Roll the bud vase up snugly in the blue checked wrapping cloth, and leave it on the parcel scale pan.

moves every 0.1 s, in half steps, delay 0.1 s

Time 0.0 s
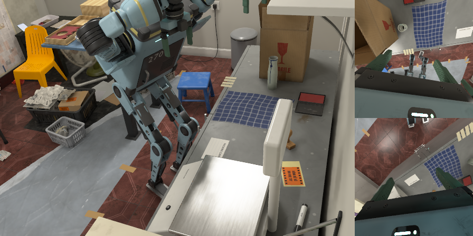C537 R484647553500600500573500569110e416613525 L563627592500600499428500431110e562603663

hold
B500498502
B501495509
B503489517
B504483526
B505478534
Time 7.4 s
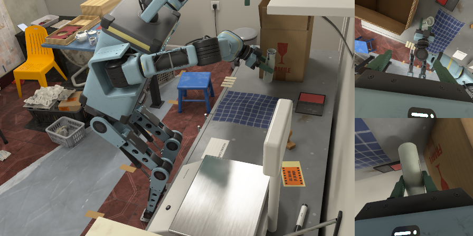C537 R586703596580558484526489596043e511645541 L561627617501600500475500403110e523603677

R470504480527524513500
R468504480525522513500
R470502478525524513500
R468504480526524515500
R468504482526522515500
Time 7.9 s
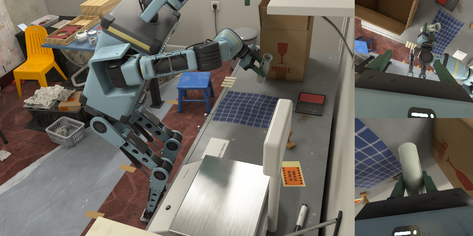C537 R577704591568571483549472582043e511645533 L561627617501600500475500403110e523603677

R468504482525524513500
R468502482525524513500
R470504482525522513500
R470506482524522515500
R468508482526524515500
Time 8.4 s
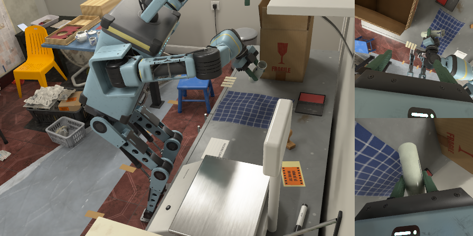C537 R569705587557581488568462563043e510648523 L561627617501600500475500403110e523603677

R470506484527524513500
R470508484525524513500
R469510486524522515500
R469512486526522515500
R469512486527524513500
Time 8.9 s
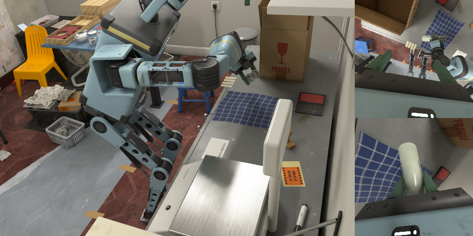C537 R560708582542591499585461534043e507653513 L561627617501600500475500403110e523603677

R469512486525524513500
R471514487524522515500
R471514487526522515500
R471514489527524513500
R471512489525524513500
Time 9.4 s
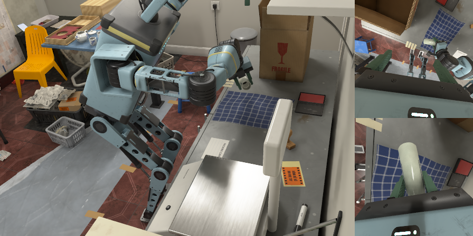C537 R552712578531594514595468504043e503660502 L561627617501600500475500403110e523603677

R471512489524522515500
R471514489527522513500
R471516487527524513500e470524460
R473516489524524515500
R477518491524522515500
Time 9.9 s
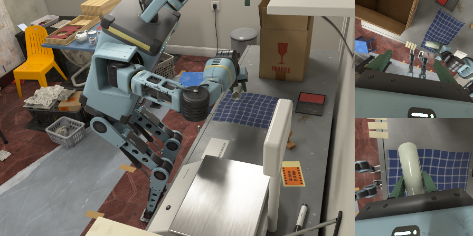C537 R544716575525592531595482476043e495667492 L561627617501600500475500403110e523603677

R477532491525520513500
R477542489523520511500
R481538490517516508500
R487526494511510505500
R494514497
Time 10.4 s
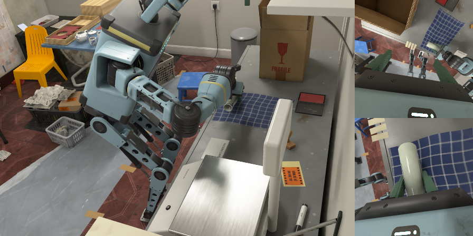C537 R538725573522587544591499458043e486677484 L561627616501600500475500403110e523603677

hold
R500500500500500500500
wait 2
R502504500
R502508500
R502510500
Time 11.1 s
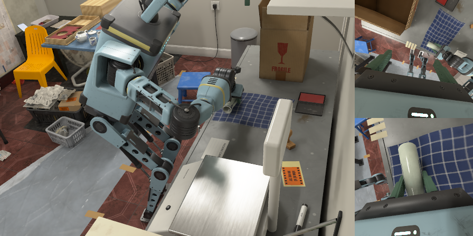C537 R538726572522587545590500457043e485679483 L561627617501600500475500403110e523603677

R500510500
R500512500
R500510500
R500510500
R500500500
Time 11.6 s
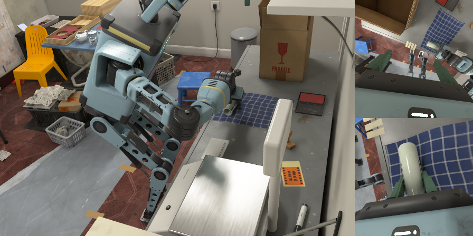C537 R538729573522587545590500457043e485680483 L561627617501600500475500403110e523603677

hold
hold
hold
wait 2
R500500500500500500515
hold
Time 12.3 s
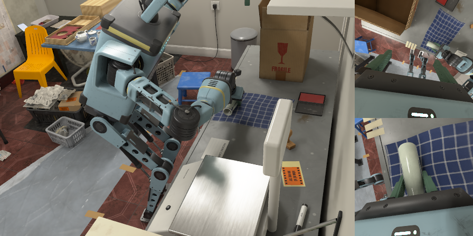C537 R538729573522587545590500457044e485680483 L561627617501600500475500403110e523603677

hold
hold
R500498498
R496486496493500505500
R495470491483500508500
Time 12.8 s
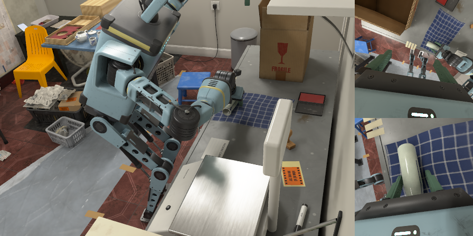C537 R538729572522587545590500457058e485680483 L561627617501600500475500403110e523603677

R489454489475500511500
R484448484472500515500
R482454484474500513500
R485468488481500510500
R491482493489498507500
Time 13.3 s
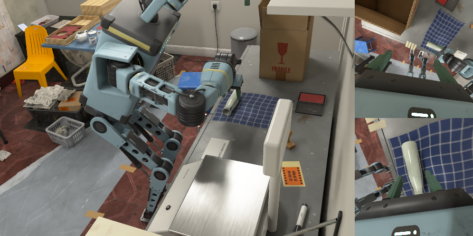C537 R534717569511596524590500456058e492669487 L561627617501600500475500403110e523603677

hold
hold
hold
R487504511492500503469
R469506521483500508500
R461510528474500513500
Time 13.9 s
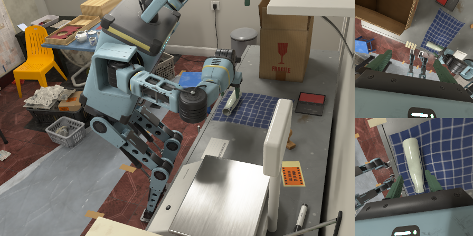C537 R532716569508598519590501457051e494666490 L561627616501600500475500403110e523603677

R458516529472500515500
R469530523481500510500
R480546512491500505500
R491550505
R498544502
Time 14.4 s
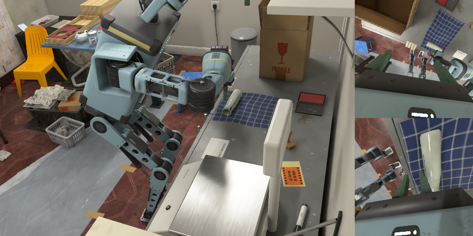C537 R524722575499600501590501457027e501667501 L561627617501600500475500403110e523603677

R500526500
R500510500
hold
hold
hold
R500504502
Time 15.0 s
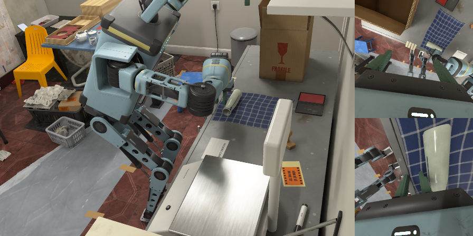C537 R523729575498600501590502457027e501670502 L561627617501600500475500403110e523603677

R500510502
R500512500
R500510498
hold
hold
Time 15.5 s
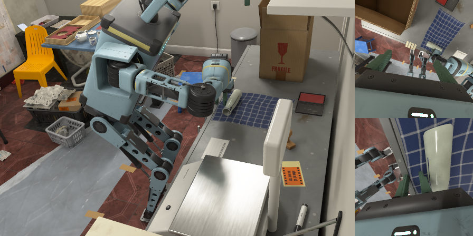C537 R523730575499600501590501457027e501671502 L561627617501600500475500403110e523603677

hold
R500508500500500502473
hold
R500506498
hold
hold
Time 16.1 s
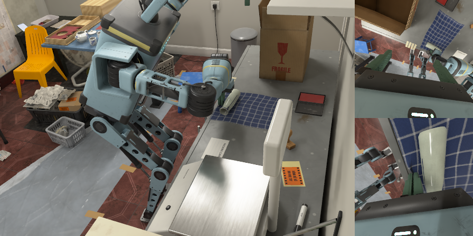C537 R524730575499600501590501457002e501671502 L561627617501600500475500403110e523603677

hold
hold
hold
R500488498498502500500
R502472496498502498500
R508466497
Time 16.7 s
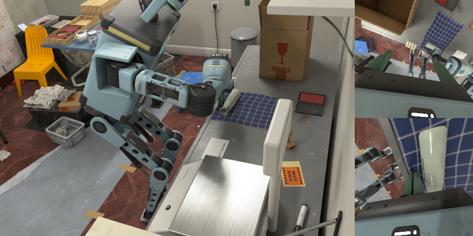C537 R524729575499600500590501457002e501671502 L561627617501600500475500403110e523603677

R513470493
R515472492
R517476492
R521480490
R525484489
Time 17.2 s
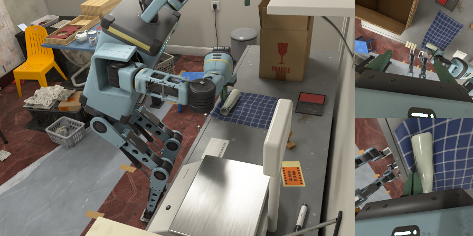C537 R527721573500600500590500456002e501666501 L561627617501600500475500403110e523603677

R532486486
R536490482
R545494479
R551496476
R558500473
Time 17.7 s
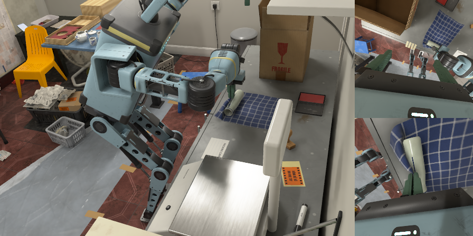C537 R535718570500600500590500456002e502664501 L561627617501600500475500403110e523603677

R564502469
R566504469
R566504469
R560506471
R553506476
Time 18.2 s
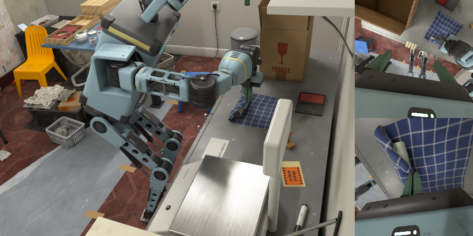C537 R554718561499600500590501456002e503663504 L561627617501600500475500403110e523603677

R538506482
R523504489
R511502493
R504502498
hold
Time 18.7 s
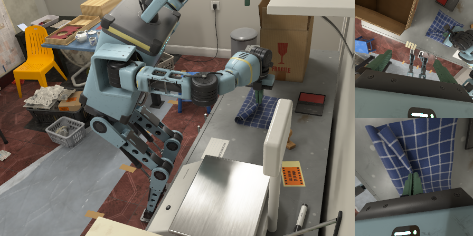C537 R563720556500600500590500456002e504663507 L561627617501600500475500403110e523603677

hold
hold
hold
R504482496497500492540
R508466497492500481540
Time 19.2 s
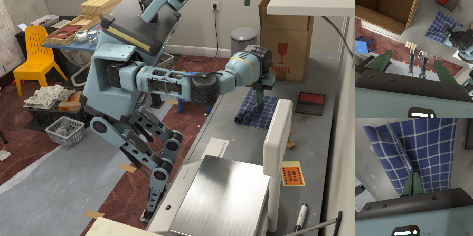C537 R563720556500600500590500456002e505663507 L561627617501600500475500403110e523603677

R506462499487500472540
R500470502483500470540
R500474504484500468540
R497482506484500466540
R495484507484500466540
